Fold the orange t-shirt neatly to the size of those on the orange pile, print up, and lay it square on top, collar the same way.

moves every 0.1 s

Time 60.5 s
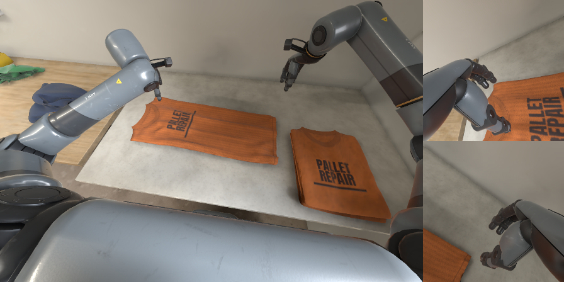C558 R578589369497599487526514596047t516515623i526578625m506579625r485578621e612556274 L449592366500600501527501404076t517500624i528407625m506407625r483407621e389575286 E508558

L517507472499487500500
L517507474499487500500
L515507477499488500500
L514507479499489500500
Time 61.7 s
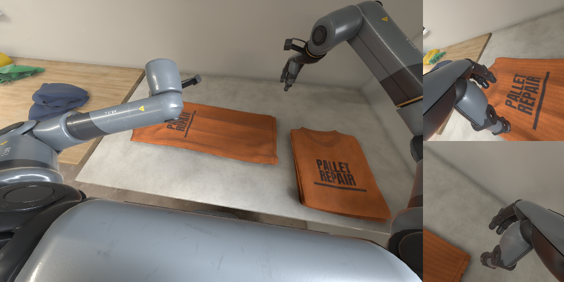C558 R578588369497599487526514596047t516515623i526578625m506579625r485578621e612556273 L462598345500600501558501419076t517500624i528407625m506407625r483407621e393571293 E508558

hold
L501500500 B500500501
R499500500 L502500500 B500500502
R497500501 L502500500 B500500504
R496500502500499500500 L502500500500501500500 B500500507
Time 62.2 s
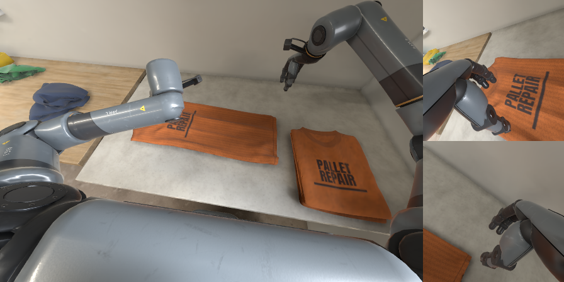C558 R577589369497599487526514596047t516515623i526578625m506579625r485578621e611556274 L462598345500600501558500419076t517500624i528407625m506407625r483407621e394571293 E508558

R495499502 L502500501 B500500509
R494499502500499500500 L504500501500501500500 B500500510
R495499502500499500500 L506500502500501500500 B500500511
R496500502 L508500502500502500500 B500500513
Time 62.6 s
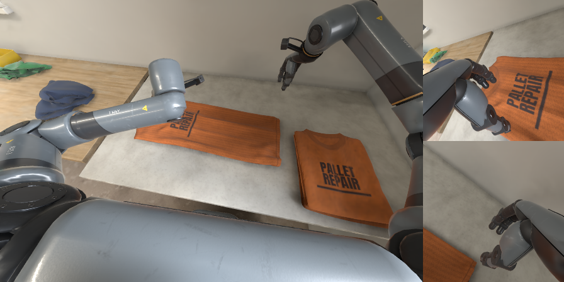C558 R575588370497599487524514596047t516515623i526578625m506579625r485578621e610556275 L464598346500600500557500418076t517500624i528407625m506407625r483407621e395572295 E508558

R496500502 L509499503500502500500 B500500514
R496500502500499500500 L511499503500502500500e507498508 B500500516
R497500501 L512500503500503500500 B500500517
R497500501 L513500503500503500500 B500500518
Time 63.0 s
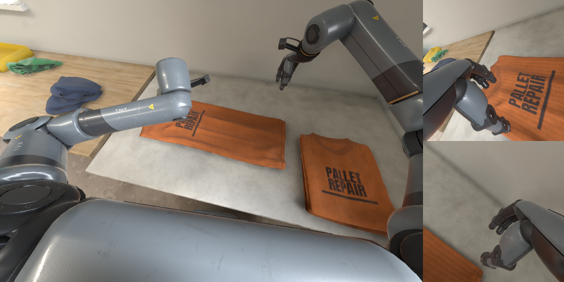C558 R574589371497599487523514596047t516515623i526578625m506579625r485578621e609556276 L469599347500600500554501416076t517500624i528407625m506407625r483407621e398572298 E508558

R497500501 L515500503500503500500 B500500519
R497500501500499500500 L516499503500504500500 B500500520
R497500501 L516500503500504500500 B500500521
R497500501 L517500503500504500500 B500500522
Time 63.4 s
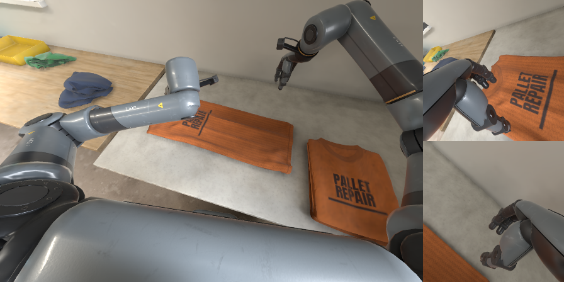C558 R572589372497599486522514596047t516515623i526578625m506579625r485578621e609556277 L475599348499600500549501413076t517500624i528407625m506407625r483407621e403573301 E508558

R497500501 L519500503500504499500 B500500523
R498500501 L519500503500504499500 B500500524
R498499501 L520500502500504500500 B500500524
R499499501500499500500 L521500502500505500500 B500500524
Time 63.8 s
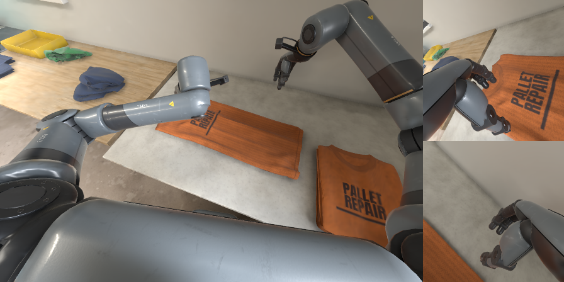C558 R572589372497599486522514596047t516515623i526578625m506579625r485578621e608556279 L483599349500600500544500410076t517500624i528407625m506407625r483407621e408574305 E508558

R499500500 L522499502500505500500 B500500524
L522499502500505500500 B500500525
R499500500 L522500501500505500500 B500500525
L522500500500505499500e514496509 B500500525
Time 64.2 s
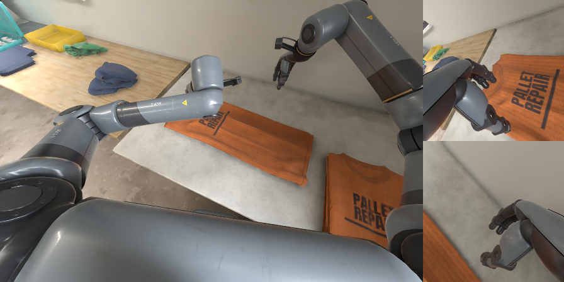C558 R571589372497599486522514597047t516515623i526578625m506579625r485578621e607556279 L492599350499600500538500407076t517500624i528407625m506407625r483407621e416574309 E508558

L522500500500505499500e514497508 B500500524
L522499500501505500500e517498508 B500500524
R501499499 L522500500500505500500 B500500523
L522500499500505500500 B500500523
